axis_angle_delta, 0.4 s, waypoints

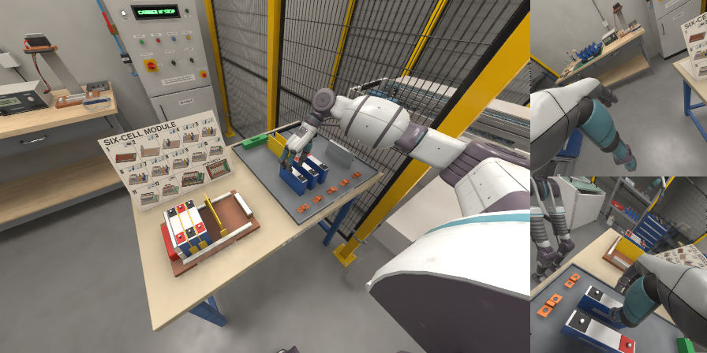R 585 -396 130, 0 4 -100, -10 99 4, 37, tips 22 29 153, 30 87 154, 5 87 154. L 456 519 330, 1 0 -100, -94 -34 0, 119, tips 21 13 152, 30 -130 154, 6 -130 154. Base. Head -28 46. Camera 169 -38 618, 61 -33 -72, -47 -88 0

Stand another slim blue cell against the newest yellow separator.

right position: 0.0 0.0 -3.5; rotation: -0.34 -0.02 -0.94 0.5; thumb: 0.0 0.0 0.0; index: 0.0 0.0 0.0; middle: 0.0 -0.1 0.0
left position: 0.0 0.0 0.0; thumb: 0.0 0.0 0.0
base: 0.0 0.0 0.0
